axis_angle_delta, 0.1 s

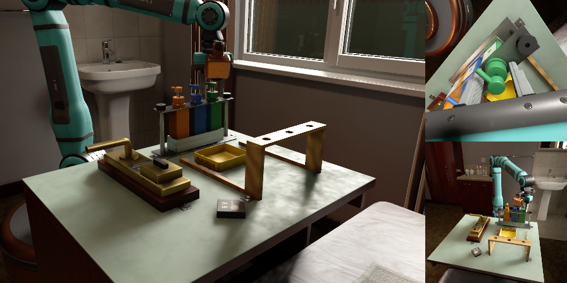R 453 255 157, 0 0 -100, 56 83 0, 43. Camera 1263 -512 386, -68 65 -33, 69 73 1

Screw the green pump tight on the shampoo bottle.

position: 0.0 0.0 1.4
